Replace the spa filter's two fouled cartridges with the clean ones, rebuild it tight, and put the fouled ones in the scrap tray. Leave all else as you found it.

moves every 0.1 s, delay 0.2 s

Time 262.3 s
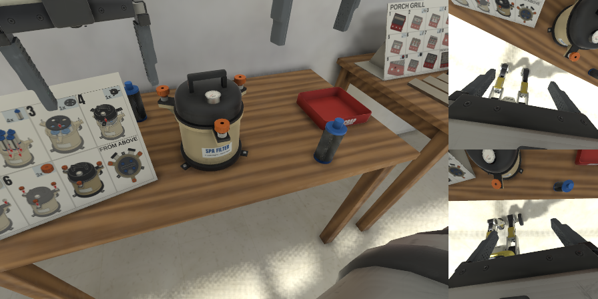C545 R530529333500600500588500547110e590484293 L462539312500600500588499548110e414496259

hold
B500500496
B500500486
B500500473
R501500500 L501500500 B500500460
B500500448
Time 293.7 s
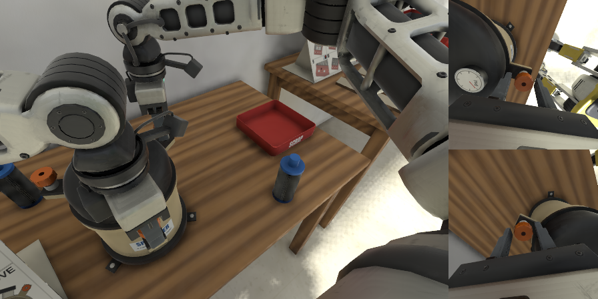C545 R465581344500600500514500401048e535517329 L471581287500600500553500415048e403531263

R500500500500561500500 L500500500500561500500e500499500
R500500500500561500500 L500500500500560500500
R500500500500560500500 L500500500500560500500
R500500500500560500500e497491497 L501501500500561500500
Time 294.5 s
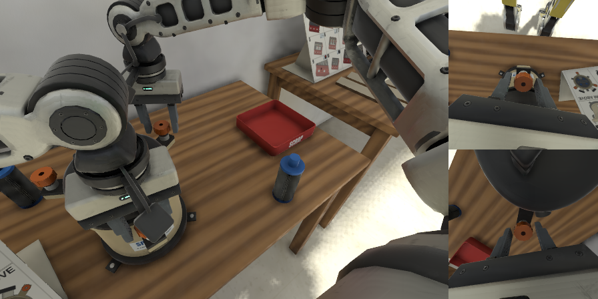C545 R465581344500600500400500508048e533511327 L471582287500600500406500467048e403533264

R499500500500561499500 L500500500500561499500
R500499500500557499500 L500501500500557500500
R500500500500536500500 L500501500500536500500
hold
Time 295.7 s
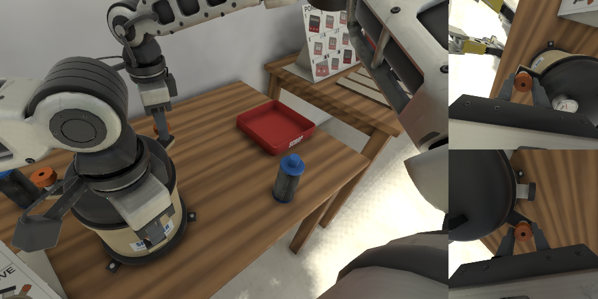C545 R465582344500600500462500593035e531506325 L471582287500600500428500569034e403534263

R500500500500453500500 L500499500500453500500
R500500500500442500500 L500499500500442500500
R500499500500440500500 L500499500500440500500
R500499500500439500500 L500499500500439501500
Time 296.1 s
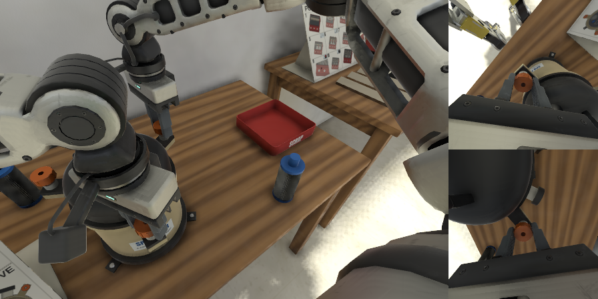C545 R465581344500600500425500566035e532507325 L471582287500600500404500529034e403533263

R500499500500439501500e503505503 L500499500500439501500
R500499500500439501500 L500499500500440501500
R500499500500439500500 L500498500500440501500
R500499500500440500500e501506502 L500498500500439501500e501494500
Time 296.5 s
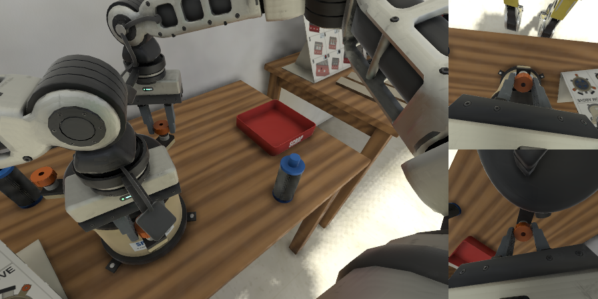C545 R465582344500600500401500483035e533511327 L471582287500600500417500444034e403533263

R500499500500440501500 L500498500500439501500
R500499500500439501500 L500498500500439501500
R500498501499439500500 L500498500500439501500
R500498500499439500500 L500498501500439501500
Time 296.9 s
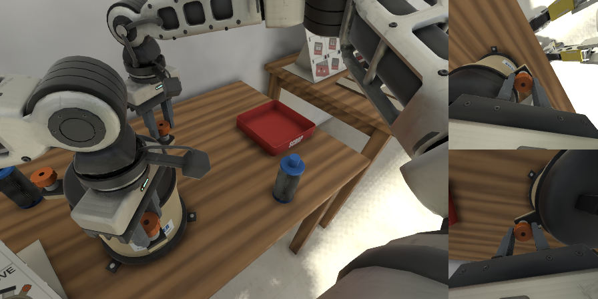C545 R465582344500600500451500413035e534514328 L471582287500600500492500400034e403532263

R500498500499439501500 L500498501500439501500e502493501
R500498500499440500500 L500498501500440501500
R500498500499440500500e500504501 L500497501501440501500
R500498500499439500500 L500497501501439501500
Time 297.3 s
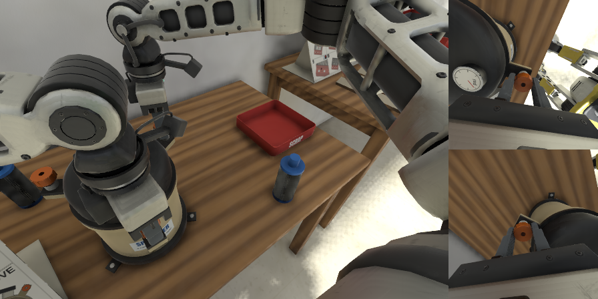C545 R465582344500600500528500404035e535517329 L471582287500600499564500424034e403531263

R500498500499439500500 L500497501501439501500
R500498500499439500500 L500497501501439501500
R500497500499439500500e500501500 L500497501500439501500
R500497500499439500500 L500497501500439501500
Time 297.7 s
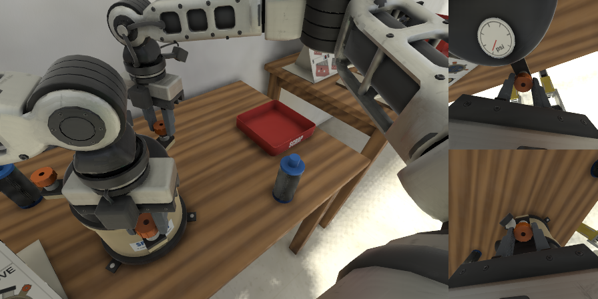C545 R465582344500600501596500471035e536520329 L471582287500600500599500513034e403530263

R500497500500440500500 L499497501500439501500e501492500
R500497500500440500500 L499497501500439501500
R500497500500443500500 L499497501500443501500
R500497500500464500500 L499497501500464501500
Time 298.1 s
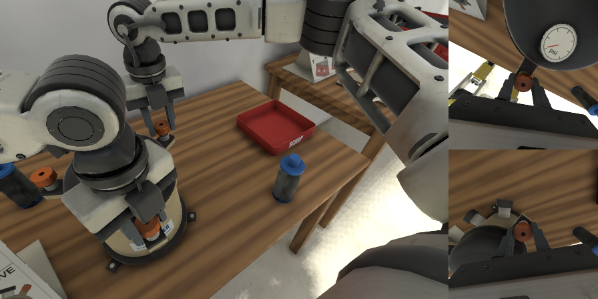C545 R465582344500600500583500556035e536521330 L471582287501600500552500585034e403528263

R500497500500486500500 L499497501500486501500
hold
hold
R500497500500501500513 L499497501500501501514
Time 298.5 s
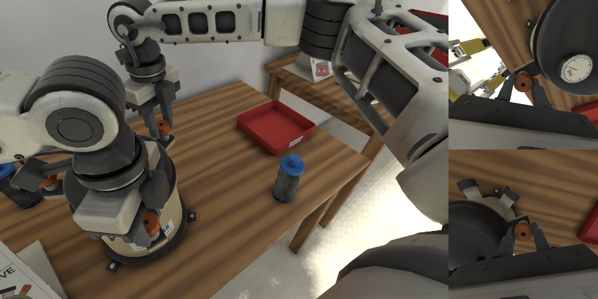C545 R465582344500600500551500586035e536523330 L471582287501600500511500599034e403527263

hold
L500497500
hold
R501502500500504499500 L500501500499504500500
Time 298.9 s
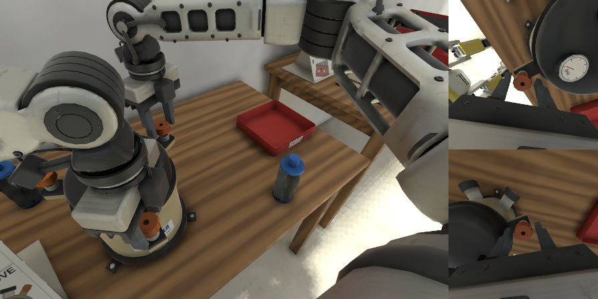C545 R465581344499600500551500586048e536522330 L471581287500600500511500599048e403527263

R501501500500524499500 L500501500499525500500
R500500500500547500500 L500500499500547500500
R500500500500558500500e500494499 L500500499500558500500e501501500
R500501500500560500500 L500500500500560500500
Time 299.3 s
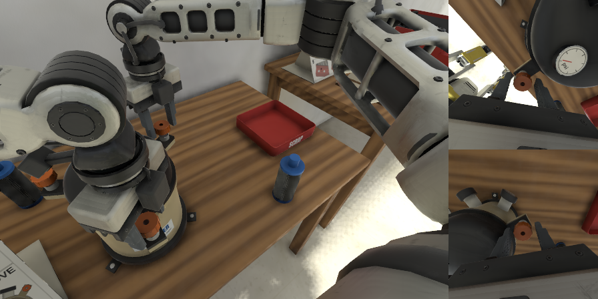C545 R465581344500600500570500571048e536522330 L471581287500600500535500594048e403527263

R500500500500561500500 L500500500500561500500
R500500500500561500500 L500500500500561500500
R500500500500561500500 L500500500499560500500
R500500500500560500500e499492498 L500500500499560500500
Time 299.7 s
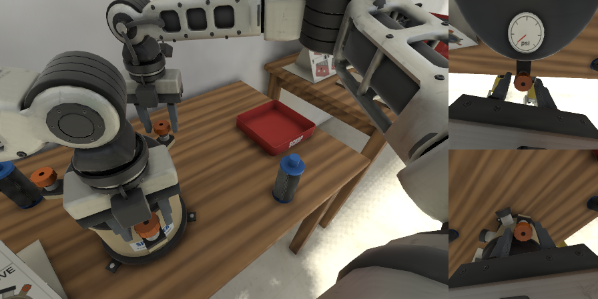C545 R465581344500600500600500502048e535520330 L471581287500600500591500542048e403529263

R500500500500560500500 L500501500500561500500e500501500
R500500500500561500500 L500500500500561500500
R500500500500561500500 L500500500500561500500
R500500500500560500500 L500500500499560500500
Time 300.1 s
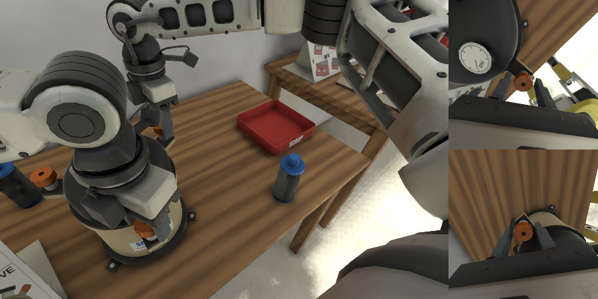C545 R465581344500600500555500417048e535517329 L471581287500600500584500446048e403530263

R500500500500560500500 L500500500499560500500
R500501500500561500500 L500500500500561500500
R500500500500561500500 L500500500500561499500e499499499
R500500500500560500500e497490497 L500500500500560500500
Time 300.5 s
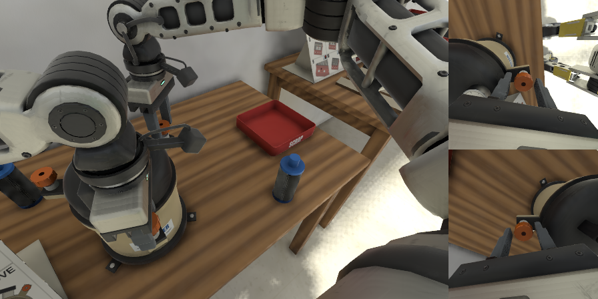C545 R465581344500600500470500405048e535516329 L471581287500600500511500401048e403531264

R500500499500560499500 L500500500500560500500
R500500500500561499500 L500500500500561500500
R500501500500561500500 L500501500499561500500
R500500500500561500500 L500501500499561500500
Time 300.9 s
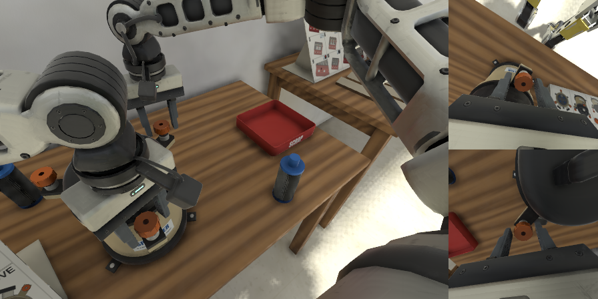C545 R465581344500600500407500464048e534512327 L471581287500600500430500429048e403531263

R500499500500560500500 L500500499500561500500
R500500500500560500500 L500500500500560499500
R500500500500561500500 L500500500499560499500
R500501500500557499500e494490495 L500500500500556500500e500499500
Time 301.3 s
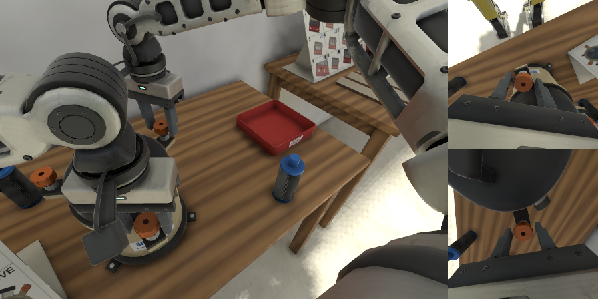C545 R465581344500600500413500550048e533509326 L471581287500600500401500511048e403533264

R500500500500536499500 L500500500500536500500
R500499500500513500500 L500500500500514500500
R500500500
hold
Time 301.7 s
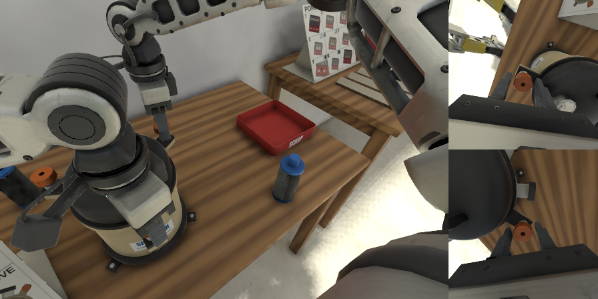C545 R465582344500600500462500593048e531506325 L471582287500600500427500569048e403533264

R500500500500500500460 L500500500500499500460
R500500500500500500460 L500500500500500500460
R500500500500500500460 L500500500500500500466
R500500500500500500490
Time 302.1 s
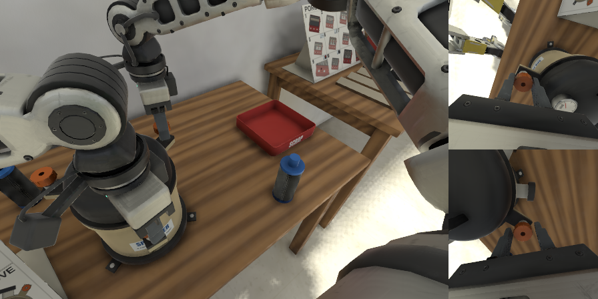C545 R465582344500600500462500593034e531506325 L471582287500600500427500569034e403533264

R500500500500496500490 L500500500500496500500
R500500500500475500490 L500500500500476500500
R500500500500453500500 L500500500500453500500
R500500500500443500500 L500500500500442500500
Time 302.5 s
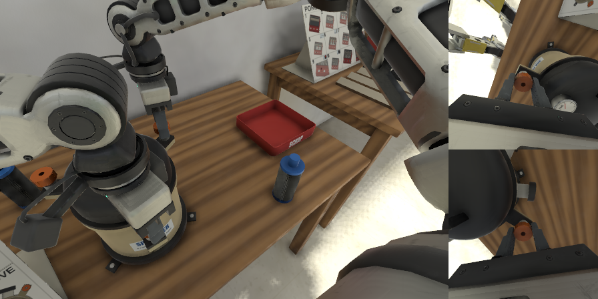C545 R465582344500600500456500590034e532506325 L471582287500600500423500564034e403534264

R500499500500441500500 L500499500500441500500e499496500
R500499500500440500500 L500499500500441501500
R500499500500440500500 L500499500501440501500
R500499500500441500500 L500499500501440501500
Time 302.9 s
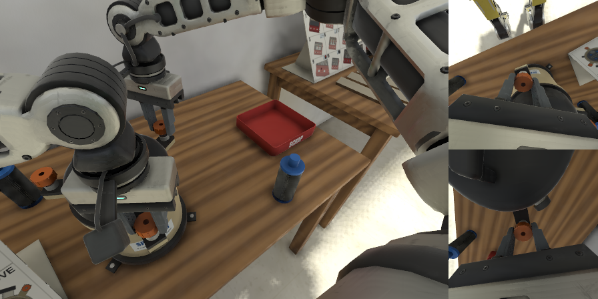C545 R465581344500600500408500539034e533510326 L471582287500600500400500498034e403533263

R500499500500441500500e501506502 L500499500500440501500
R500499500500440500500 L500499500500440501500
R500499500500440500500 L500499500500440501500e500494500
R500499500500440500500 L500499500500441501500
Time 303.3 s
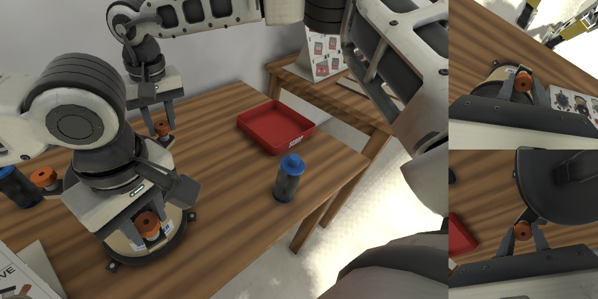C545 R465581344500600500417500445034e534513328 L471581287501600500447500415034e403533263

R500499500499440500500 L500498500500441501500
R500498500499440500500 L500498500500440501500
R500498500500441500500 L500498500500440501500
R500498500500441500500e501503500 L500498500500440501500e501493501
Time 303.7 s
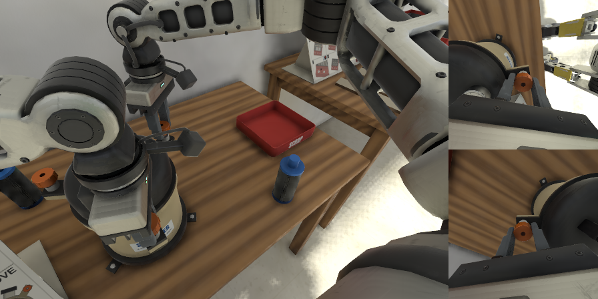C545 R465582344500600500490500400034e535516329 L471582287501600500531500405034e403532263

R500498500499440500500 L500498500500440501500
R500498500499440500500 L500498500500440501500
R500498500500440500500 L500498500500440501500
R500498500500440500500 L500498500500440501500
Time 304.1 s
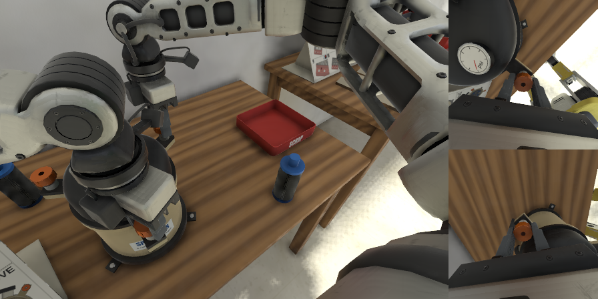C545 R465581344500600500570500429034e535518329 L471581287500600501593500464034e403530263

R500500500500440500500e500502500 L500499500500441500500e500494501
R500500500500441500500 L500500500500441500500
R500499500500441500500 L500499500500440500500
R501500500500440500500 L500500500500440500500
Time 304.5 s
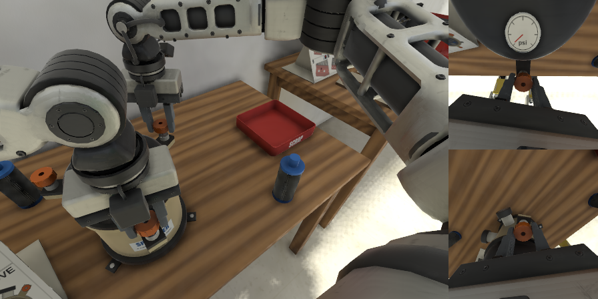C545 R465581344500600500600500509034e536520329 L471581287499600500588500548034e403528263

R501501500500444500500 L500500500500445500500
R500500500500465500500 L500500500500465500500e499495499
R500500500500487499500 L500500500501487500500
hold
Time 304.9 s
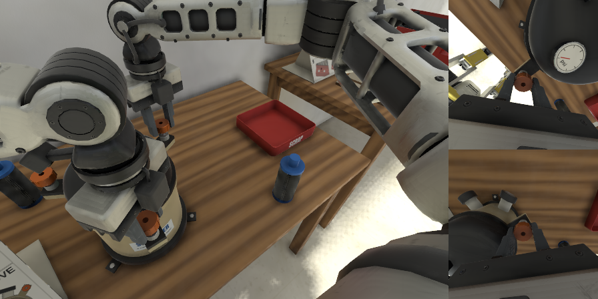C545 R465581344499600500562500578034e536522330 L471581287500600500525501597034e403527263

R500500500500500500500 L500500500500500500500
R500498500 L500498500
R502490500 L499490498500505500500
R505483499 L497482495500512500500
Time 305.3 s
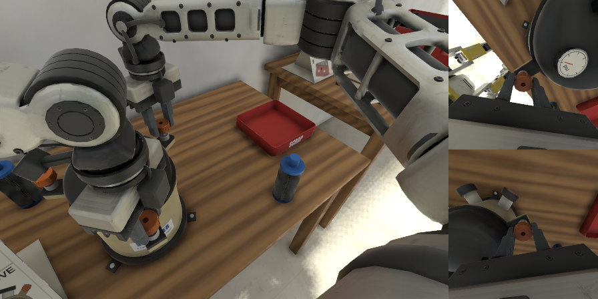C545 R465581344500600500558500581034e536522330 L471581287500600500520500598034e403526263

R514485498500502500500 L494482487500521500500
R522493497500505500500 L490489479499529500500
R527508497500510500500 L487503474499537500500
R529523497500514500500e528506502 L485517472499543500500
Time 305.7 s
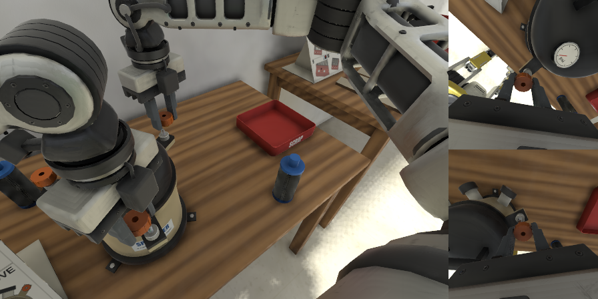C545 R469575343500600500560500580034e539520330 L469574283500600500542500591034e401523261

R529539496500517499500e528511501 L486529473500548500500
R528549496499520499500 L488537475500551500500
R525555497499521500500 L490542478499552500500
R521556498500521500500 L491544482499553500500e490521487
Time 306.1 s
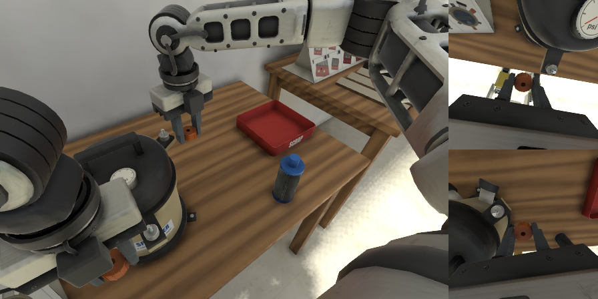C545 R481587342500600500576500565034e551522331 L463583272500600501588500547034e394529255

R517558498500521500500 L493545486500553500500
R513557498500520500500 L494546489500553500500
R509550499500516500500 L496547492500553500500
R504539500501511500500 L497547494500552500500
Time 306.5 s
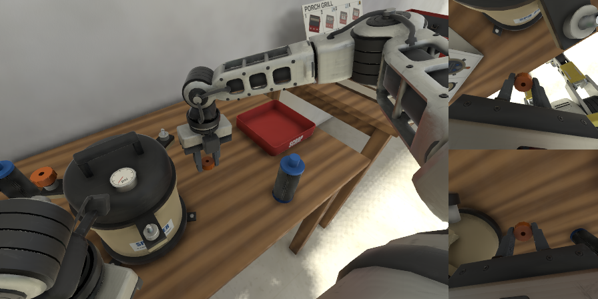C545 R490612341500600499592500538034e557533331 L459602265500600500596500471034e389539250

R501526500501506500500 L498543497500543500500
R500516500 L499537499500531500500e505511503
R500507500 L499527500500517500500e505508503
L500516500
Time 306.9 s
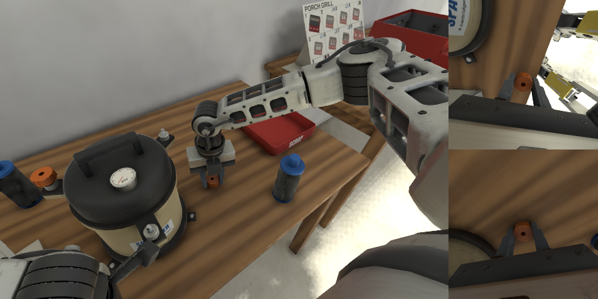C545 R492627341500600500597500525034e556541330 L458621263500600500556500417034e390548248

L500507500
L500502500
hold
hold
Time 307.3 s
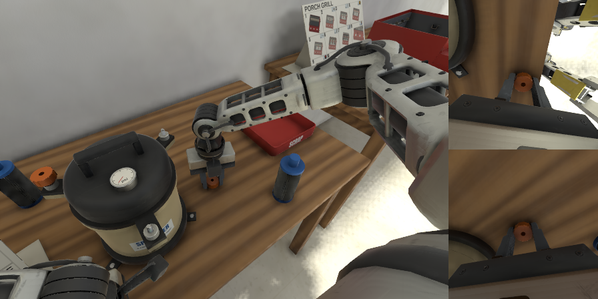C545 R491627341500600500597500525034e556542330 L458628263500600500548500412034e391550249

R500501500500500500514 L500501500500500500514
hold
hold
hold
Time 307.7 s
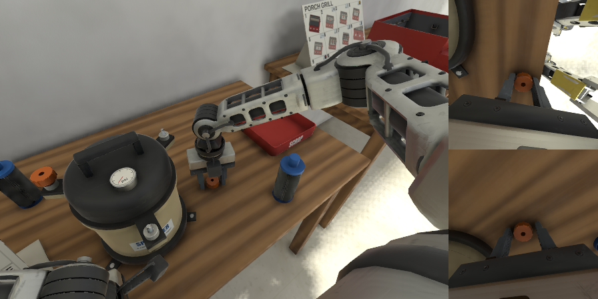C545 R491628341500600500597500525048e556542330 L458628263500600500547500412047e391550248

R500493500 L500492500
R500481500 L500480500500501500500
R499467500500501500500e505482501 L494468503500508500500
R498456501500504500500e505476501 L486461508499521500500
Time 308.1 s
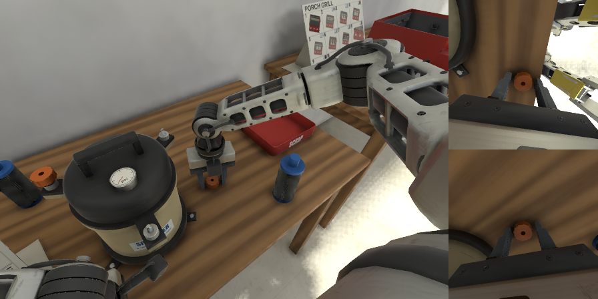C545 R491626341500600500597500525048e556542330 L458626262500600500548500412048e391550248

R496448501500506500500 L478455514499532500500
R493443502499508500500 L472451517500538500500
R488441502499509500500 L469448519500541500500
R484441503500509500500 L467448521499543500500
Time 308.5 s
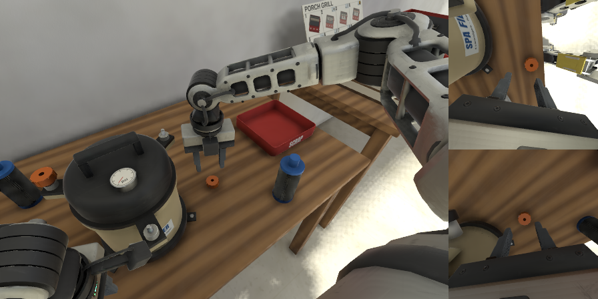C545 R490606341500600500598500518048e559533330 L451608267500600500515500401048e386536245

R478445504500508500500 L467450523499543500500
R473451505500508499500 L466452525500543500500
R469463504500508499500e469480498 L466455529500542500500
R468478503500507500500 L466460534500542500500
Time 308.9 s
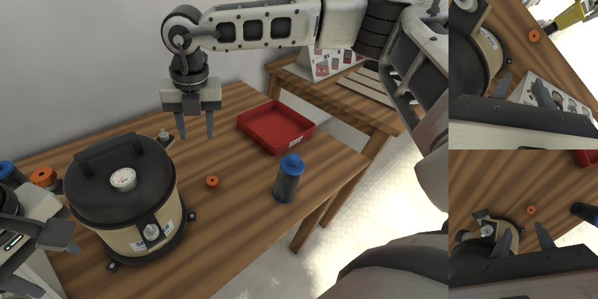C545 R482582342500600500600500506048e555523330 L437586276500600500455500411048e381522234

R469495503500505500500 L470470540500541500500e506492510
R472509502 L475484545500538500500e510495521
R479519501500501500500 L481498548500536500500
R489526500 L487511548500535501500
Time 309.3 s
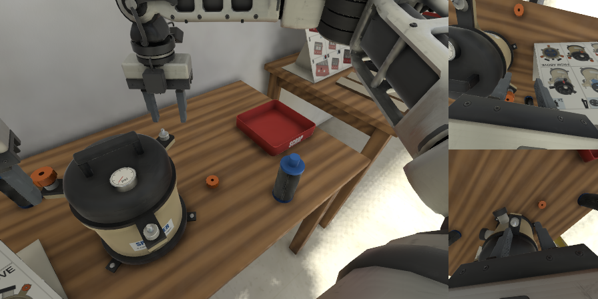C545 R469574344500600500600500496048e541517330 L424570292500600500412500452048e381517232

R497526500 L492520538501528501500
R501520500 L496525522501517501500
R500511500 L499525508501508500500
R500505500 L500521502500503500500
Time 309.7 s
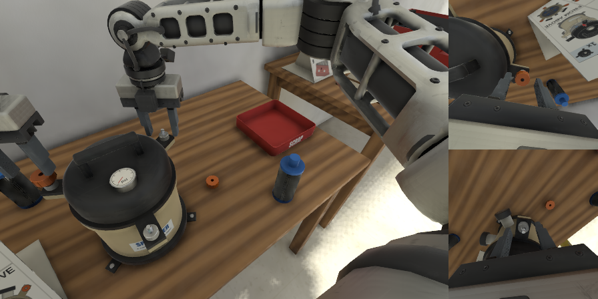C545 R465584344501600500600499496048e535522330 L419575309500600499400500494048e387520244

L500514501
hold
hold
hold
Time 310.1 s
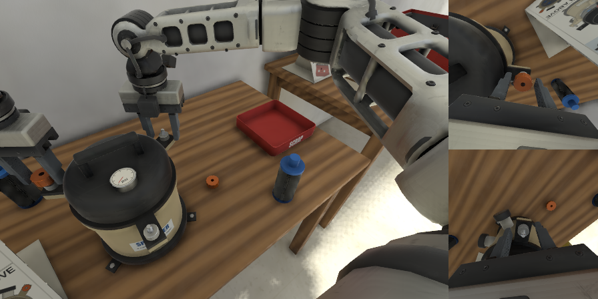C545 R465587344500600500600500496048e535524330 L419583311500600499400500499048e387524246

R500500500500500500460 L500500500501500500460
R500500500500500500460 L500500500501500500460
R500500500500500500460 L500500500500500500465
R500500500500500500490
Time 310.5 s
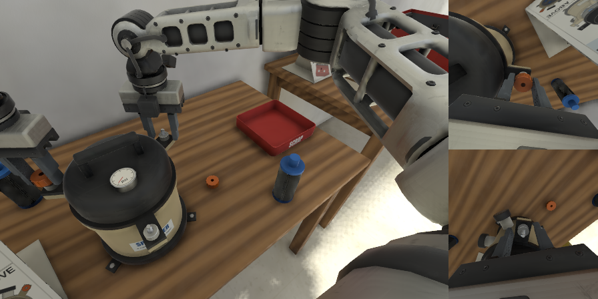C545 R465586344500600500600500496027e535524330 L419583311500600500400500499035e387524246

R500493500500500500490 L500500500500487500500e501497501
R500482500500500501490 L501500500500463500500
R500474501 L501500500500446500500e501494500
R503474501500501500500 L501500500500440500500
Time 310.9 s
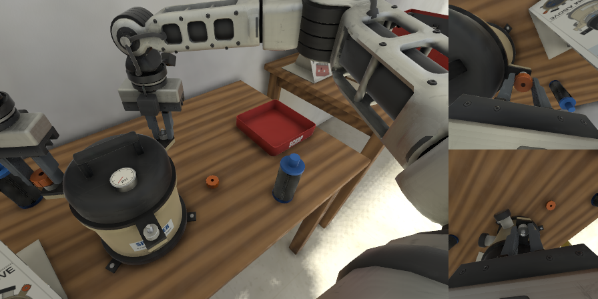C545 R465584344500600500600500496021e535523330 L419582311500600500401500485035e387524246

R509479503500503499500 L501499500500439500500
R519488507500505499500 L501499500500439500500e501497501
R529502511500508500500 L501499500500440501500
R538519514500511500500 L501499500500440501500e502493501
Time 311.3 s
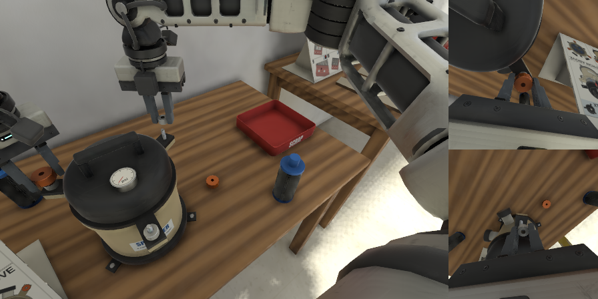C545 R468575345500600500600500493022e537518329 L419582311500600500449500414035e388522246

R543532516499513500500 L501499501500439500500
R544540516499514500500 L501499501500439500500
R543543516500514500500 L500499501500439501500e502494501
R543545516501514500500 L500499501500440501500
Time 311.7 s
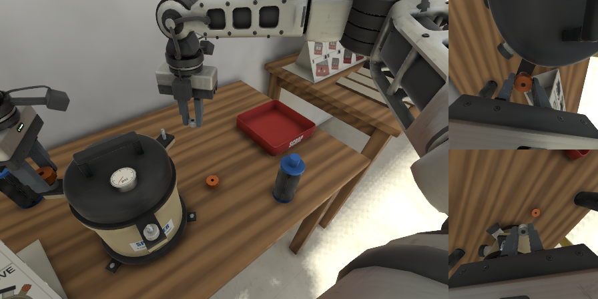C545 R484584351500600499597500476021e551521330 L419582311500600500535500406035e388520246

R543545516500513500500 L500498501500440500500e502493501
R542546515500510500500 L500498501500439500500
R540546515500507500500 L500498501500439501500
R539546515 L500498500500439501500e503492501
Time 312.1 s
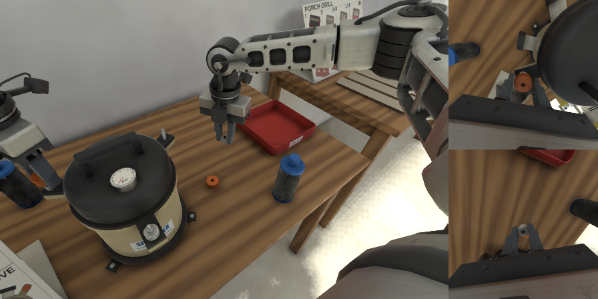C545 R502603358500600499591500458021e565530329 L419583311500600500595500468035e388519246

R533541512e511512496 L500498500500439501500
R523534508 L500498500500439501500
R511525505 L499498500500440501500e503492501
R504519502 L500497500500440501500
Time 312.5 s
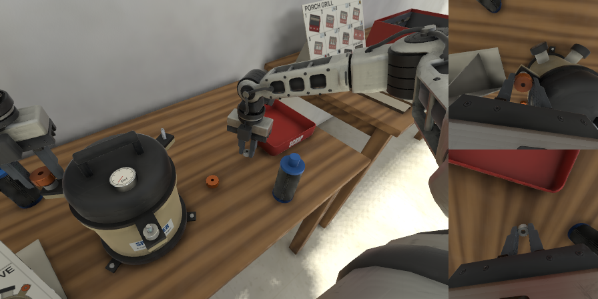C545 R518621363500600499589500454021e572537327 L419582311500600500584500554035e389515246

R500511500 L500497500500439501500
R500505499 L500497500500439501500e503492501
L500497500500439501500
L500497499500439501500e505489502
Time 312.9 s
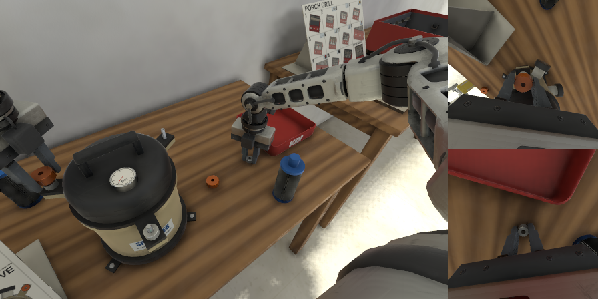C545 R519628364500600500589500454021e572540327 L419582311500600500511499599035e390513246

L500497499500453501500
L500497500499476500500
hold
hold
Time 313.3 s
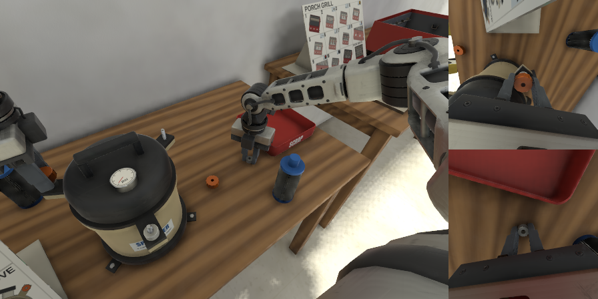C545 R519628364500600500589500454021e572540327 L419582311500600500441500580035e391510246

R500501500500500500527 L500497500500500500513
hold
hold
R500500500
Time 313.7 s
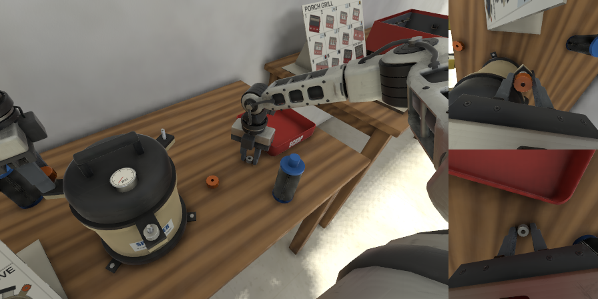C545 R519629364500600500589500454044e571540327 L419582311500600501439499579048e391510246

R500498500 L500502499499505500500
R499489498 L500501499499525500500
R497478495 L500500500500547500500e498505500
R492470485 L500501500500558500500
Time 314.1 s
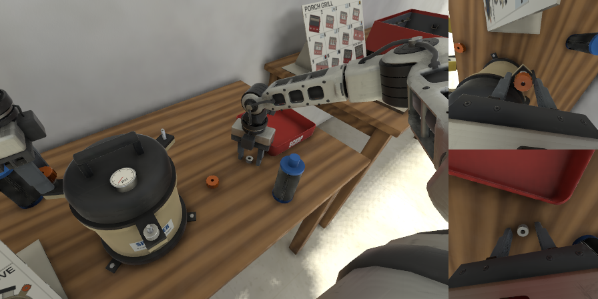C545 R519628363500600500589500454048e571540327 L419582311500600500444500583048e391510246

R487467473 L500501499500561500500
R483464463500499500500 L500501499500561500500e498506500
R480462458500498500500 L500500500499560500500
R479462456500494500500 L500500500499560500500
